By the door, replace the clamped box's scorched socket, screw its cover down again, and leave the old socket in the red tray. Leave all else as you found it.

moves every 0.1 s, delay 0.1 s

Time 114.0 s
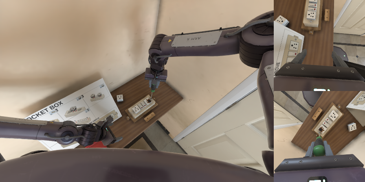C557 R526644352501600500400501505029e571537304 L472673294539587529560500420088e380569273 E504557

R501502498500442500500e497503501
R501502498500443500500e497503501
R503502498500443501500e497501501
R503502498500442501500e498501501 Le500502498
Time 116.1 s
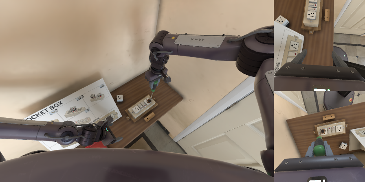C557 R526643352500600500409500458029e576545304 L472673294539587529560500420088e380569271 E504557

R501499499500556500500e496501501
R500499500500556500500e497501501 Le502500502
R501500499500556500500e497502501
R502499499500556500500e499503501
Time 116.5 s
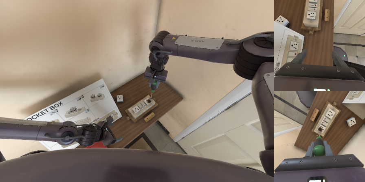C557 R526644352500600500409500541029e576548304 L472673294539587529560500420088e380569272 E504557

R501498499500557500500e498501501
R501499499500557500500e497498501 Le500500501
R501499499500556500500e498500502
R501499498500556500500e498500501
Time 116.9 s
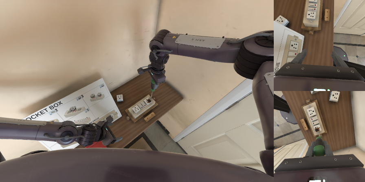C557 R526643352500600500471500596029e576547304 L472672294539587529560500420088e380569271 E504557

R502500498500556500500e499502501
R501499499500556500500e498502501
R501499498500557500500e498500501
R501499498500557500500e498500501
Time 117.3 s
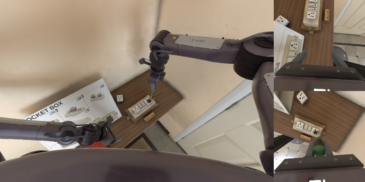C557 R526643352500600500553500585029e576547304 L472673294539587529560500420088e380569271 E504557

R501498499500556500500e498501501
R502500499500552500500e499505501
R501503498500533500500
R501505498500508500500
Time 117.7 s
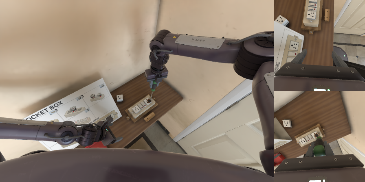C557 R526643352500600500598500517029e576548304 L472672294539587529560500420088e380569271 E504557

R500504497501478500500
R500502498501455500500e493490501
R500502499500444500500
R500502499500442500500
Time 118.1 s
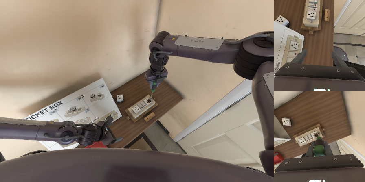C557 R526644352500600500592499540029e575546304 L472672294539587529560500420088e380569272 E504557

R502502499500442501500
R502502499500443501500
R500502499500443500500
R500502498501443500500
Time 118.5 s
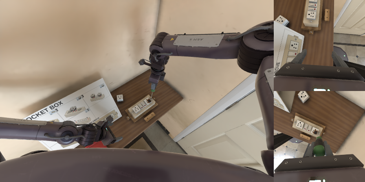C557 R527644352500600500529500596029e573541304 L472673294539587529560500420088e380569272 E504557

R500502497501442500500
R500502498500442500500e494497501
R500502498500442500500e498503501
R502502498500443501500e498502501
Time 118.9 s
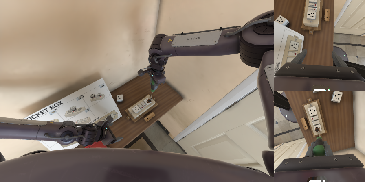C557 R526644352501600500447500585029e571537304 L472673295539587529560500420088e380569272 E504557

R502502498500443501500e501502500
R502502498500443501500e499505501
R500502498500442500500e497503501
R501502498500442500500e497503501
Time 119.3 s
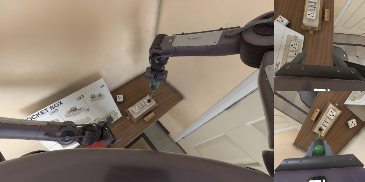C557 R526644352500600500401500516029e571537304 L472673294539587529560500420088e380569272 E504557

R501502498500442500500e497503501
R501502498500443500500e499504501
R501502498500442500500
R503502498500443501500e497501501
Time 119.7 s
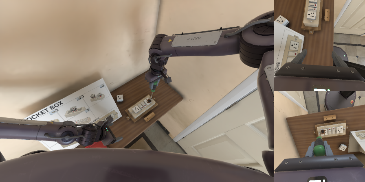C557 R526644352501600500424501436029e571537304 L472673294539587529560500420088e380569272 E504557

R501502498500443500500e500507501
R501502498500446500500
R501502498500466500500
R501502498500487500500
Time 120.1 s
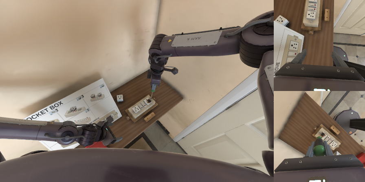C557 R526644352500600500496500400029e571536304 L472673294539587529560500420088e380569272 E504557

hold
hold
R501498499
R503495498500504501500
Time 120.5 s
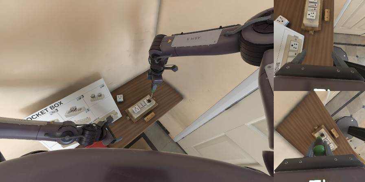C557 R526644352500600500507500400029e570535304 L472673294539587529560500420088e380569272 E504557

R502495499500524501500
R500497498500544500500
R501499497500554500500
R501499499500556500500
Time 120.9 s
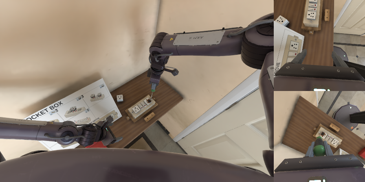C557 R526643352500600500463500407029e572537304 L472673294539587529560500420088e380569271 E504557

R501499499500556500500
R501499499500556500500
R501499499500556500500
R501499498500556500500e499510501 Le501500502
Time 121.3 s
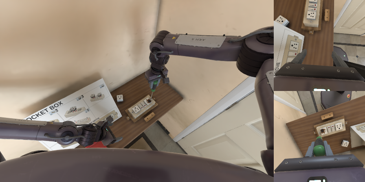C557 R526643352500600500409500458029e576544304 L472673294539587529560500420088e380569271 E504557

R501499499500556500500e498505501 Le501500502
R501499499500556500500e497502500
R501500499500557500500e497501501
R501499499500556500500e497500501
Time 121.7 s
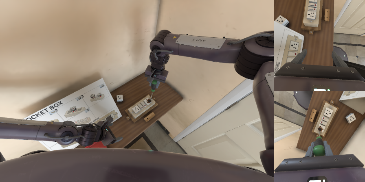C557 R526643352500600500414500550029e576547303 L472673294539587529560500420088e380569271 E504557

R501499499500556500500e497500501
R501500498500557500500e498502501
R501499498500557500500e498502500
R501498498500556500500e496498501 Le501501501
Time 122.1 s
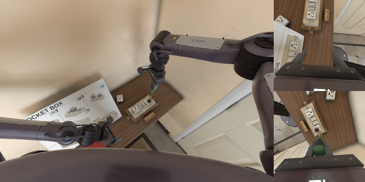C557 R526643352500600500482500598029e576548303 L472673294539587529560500420088e380569272 E504557

R501499498500556500500e496500501 Le500501500
R501499499500556500500e497502500
R501499499500556500500e498504501
R501499499500556500500e497501501
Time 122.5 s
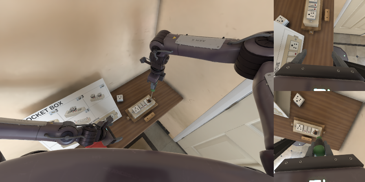C557 R526643352500600500562500579029e576547304 L472673294539587529560500420088e380569271 E504557

R501499499500557500500e497497501 Le501499502
R501500498500553500500e497502500
R501502498500533500500
R501505499500507500500
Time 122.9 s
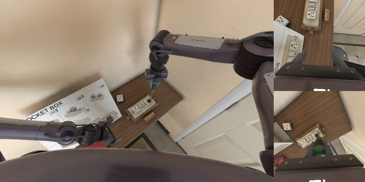C557 R526643352500600500599500511029e576547304 L472673294539587529560500420088e380569271 E504557

R501504499500477500500
R501502497501453500500e495488501
R502502497501443501500
R501502499500441500500
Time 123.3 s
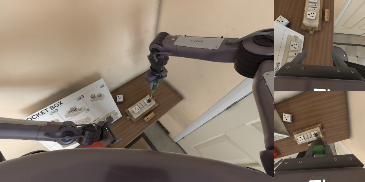C557 R526645352500600501586500552029e575546304 L472673294539587529560500420088e380569272 E504557

R501502499500441500500
R501502499500441500500
R500502499500441500500
R500502499500440500500
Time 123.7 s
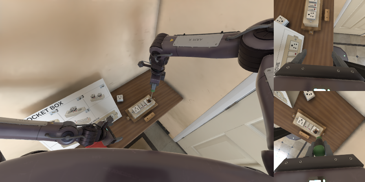C557 R527645352500600500514500599029e573541304 L472673294539587529560500420088e380569272 E504557

R500502497501440500500e494494500
R500502497501441500500e497499500
R500502498500441500500e497503501
R501502497500440500500e499504501
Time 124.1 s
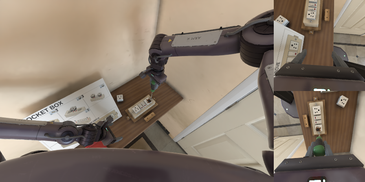C557 R526644352501600500432500573029e571536304 L472673295539587529560500420088e380569272 E504557

R502502498500441501500e499504501
R502502498500441501500e497502501
R501502498500441500500e496501501
R501502498500440500500e497503501
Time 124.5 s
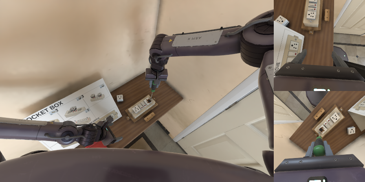C557 R526644352500600500400500493029e571536304 L472673294539587529560500420088e380569272 E504557

R501502498500440500500e498503501
R501502498500441500500e497502501
R502502498500441500500e498503501
R502502497500441500500e497503501
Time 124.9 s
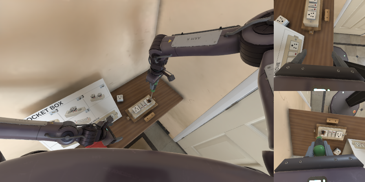C557 R526644352500600500443500418029e570536304 L472673294539587529560500420088e380569272 E504557

R502502498500441500500e497503501
R502502498500445500500e498503501
R502502498500465500500
hold
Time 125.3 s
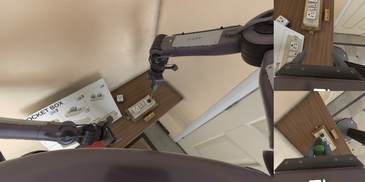C557 R527644352500600500520500402029e571536304 L472673294539587529560500420088e380569272 E504557

hold
hold
R501498498
R501495498
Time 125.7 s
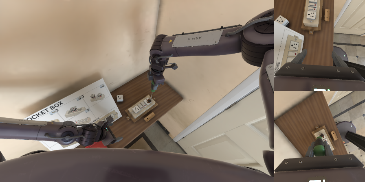C557 R527644352500600500525500403029e571536304 L472673294539587529560500420088e380569272 E504557

R500490498500504500500
R498487496500509500500
R496487494500518500500
R494489493500527500500
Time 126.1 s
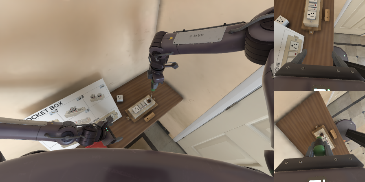C557 R526640351500600500515500401029e571534303 L472673294539587529560500420088e380569271 E504557

R492494492500535500500
R491498491500541500500
R490499490500543500500
R489499490500544500500
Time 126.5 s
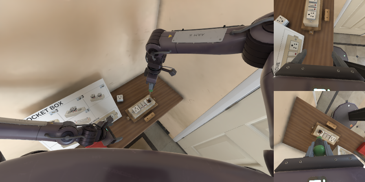C557 R522638348500600500460500408029e573537303 L472673294539587529560500420088e380569271 E504557

R489499490500545500500
R490499490500545500500
R490499490500545500500e496503501
R490499490500545500500e493496501
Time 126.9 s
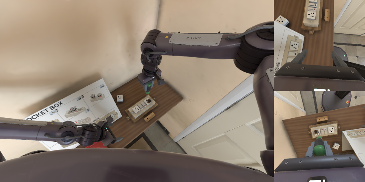C557 R516638344500600500411500454029e573542304 L472673294539587529560500420088e380569271 E504557

R490498490500545500500e493498501
R489499490500545500500e491502502
R490500490500545500500e491503502
R490500490500545500500e492499501
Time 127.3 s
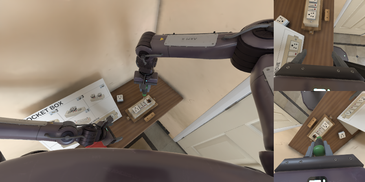C557 R511638341500600500402500520029e571542305 L472673294539587529560500420088e380570271 E504557

R490501490500544500500e492501501
R490500489501545500500e492500501
R490500490500545500500e492501501
R489501489500545500500e490502501
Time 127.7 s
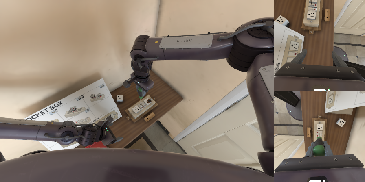C557 R507638336500600500437500577029e568541305 L472673294539587529560500420088e380569271 E504557

R489501489500545500500e490502501
R490500490500545500500e490499501
R490500490500545500500e490501501
R490501490500545500500e489501501
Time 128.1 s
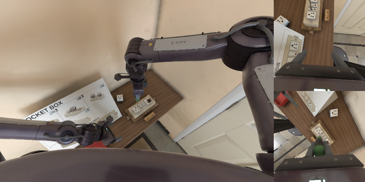C557 R501639333500600500499500600029e565541305 L472672294539587529560500420088e380569271 E504557

R490501490500545500500e489504501
R490500491500544500500e491503501
R491501491500540500500e492505501
R492500491501534500500e490500500
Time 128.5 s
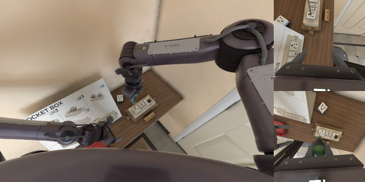C557 R497640329501600499561500579029e561542306 L472673294539587529560500420088e380569271 E504557

R495500494500524500500e493498500
R497499496500515500500e496498500
R499499498500508500500e497499500
hold
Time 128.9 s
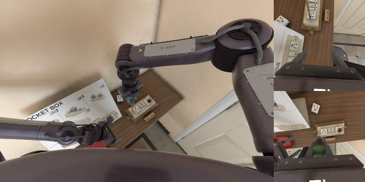C557 R494640327501600499583500555029e559542306 L472673294539587529560500420088e381569272 E504557

hold
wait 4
R502499499
hold
hold
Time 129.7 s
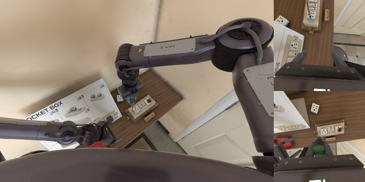C557 R494640327501600499584500554029e558542306 L472673294539587529560500420088e380569272 E504557

hold
R500502499
R501506498501500501500
R501508498
R501508499
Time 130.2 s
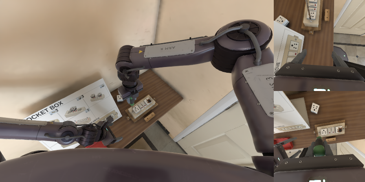C557 R494642327500600500584500554029e559542306 L472673294539587529560500420088e380569272 E504557

R500507498
R500506498
hold
R501502499
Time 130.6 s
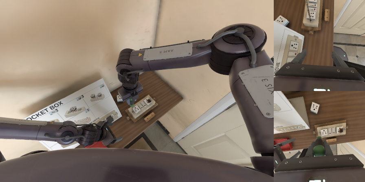C557 R494645327500600500584500554029e558545306 L472673294539587529560500420088e380569272 E504557

hold
hold
R502502499500476501500
R502502499500451501500e495487499
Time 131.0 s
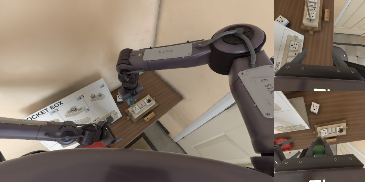C557 R494645328500600500584500554029e558545306 L472673295539587529560500420088e380569272 E504557

R501502498501442500500
R501502498501442500500e487481497
R501501498501441500500
R501501498501441500500
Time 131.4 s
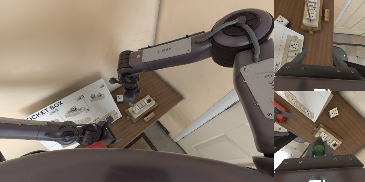C557 R494645328500600500509500600029e555537305 L472673294539587529560500420088e380569272 E504557

R502501498501441500500
R502501499500441500500
R502501500500442500500e494497499
R500501498501442499500e498504501
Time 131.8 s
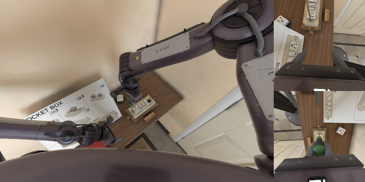C557 R494645327499600500428500570029e551530304 L472673295539587529560500420088e380569272 E504557

R502501498501441500500e498501500
R502501498501441500500e498501500
R502501500500441500500e499504501
R502501500500442500500e499504501
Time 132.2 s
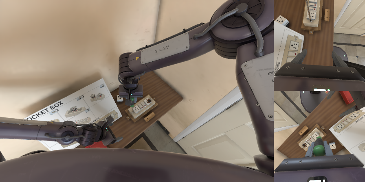C557 R494645327500600500401500489029e551530304 L472673294539587529560500420088e381569272 E504557

R502501499501442500500e499504501
R501501499501441500500e497501500
R502501499501441500500e497501500
R501501499501441500500e498502500
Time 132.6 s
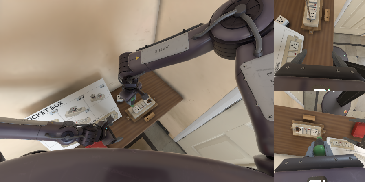C557 R494645327500600500446500416029e551531304 L472673295539587529560500420088e380569272 E504557

R501501499501442500500e498502500
R501501499501442500500e498501500
R501501499501441500500e499503501
R501501500500445500500e497501500
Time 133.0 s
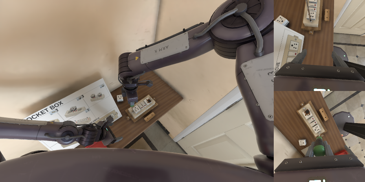C557 R494645327500600500530500405029e550530304 L472673295539587529560500420088e380569272 E504557

R501501500500466500500
R501501499501487500500
hold
hold
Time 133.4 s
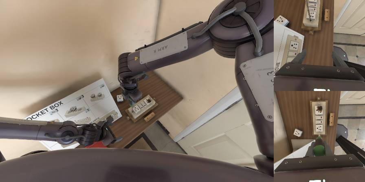C557 R494645327500600500566500425029e549529303 L472673295539587529560500420088e380569272 E504557

R501498499
R502495500500504501500
R502494500500524501500
R501497498500546500500
R501499498500555500500
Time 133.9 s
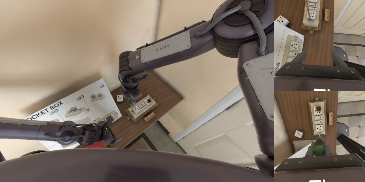C557 R494644327499600500554500416029e552530303 L472673294539587529560500420088e381569272 E504557

R501499498500555500500
R501499499500555500500
R501499499500556500500
R501499499500556500500
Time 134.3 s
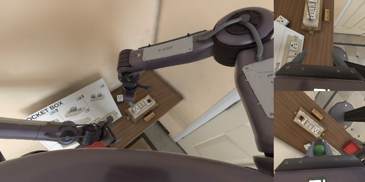C557 R494644327500600500474500404029e556538305 L472673294539587529560500420088e380569272 E504557

R501499498500556500500
R501499498500556500500
R501500499500556500500e502510501
R501500499500557500500e501504501
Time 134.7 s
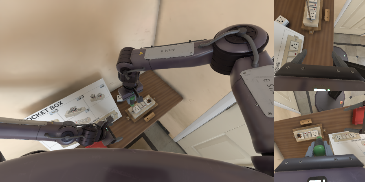C557 R494644327500600500410500457029e559546306 L472673294539587529560500420088e380569272 E504557

R501499499500556500500e498499500
R501499498500556500500e498498500
R501498498500557500500e499501500
R501499498500556500500e500500501
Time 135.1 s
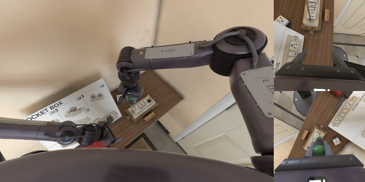C557 R494643327500600500408500540029e559546306 L472673294539587529560500420088e380569271 E504557

R501499499500556500500e500501501
R501500499500557500500e498501500
R501500498500557500500e499501500 Le500500501
R500498499500556500500e499499501
